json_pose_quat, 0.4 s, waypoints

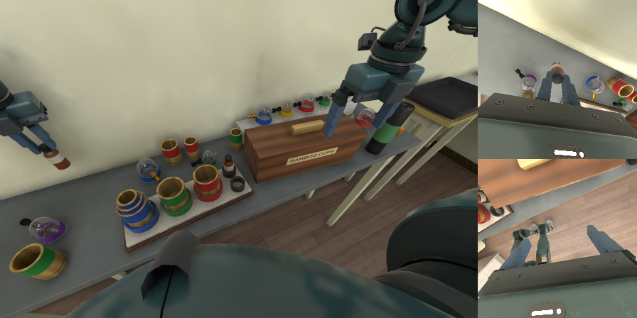R 348 -339 252, 0 0 -100, -2 -100 0, 110. L 545 346 185, 10 3 -99, 33 -94 0, 20. Base. Camera 106 -21 494, 65 -18 -74, -26 -96 0
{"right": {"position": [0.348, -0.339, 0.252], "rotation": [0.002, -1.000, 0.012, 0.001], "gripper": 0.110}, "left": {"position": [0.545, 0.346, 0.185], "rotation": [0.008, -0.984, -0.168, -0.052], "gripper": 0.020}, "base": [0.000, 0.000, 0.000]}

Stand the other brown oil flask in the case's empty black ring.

{"right": {"rotation": [0.001, -1.000, 0.011, 0.001]}, "left": {"position": [0.503, 0.204, 0.205], "rotation": [0.008, -0.984, -0.168, -0.051], "gripper": 0.014}}
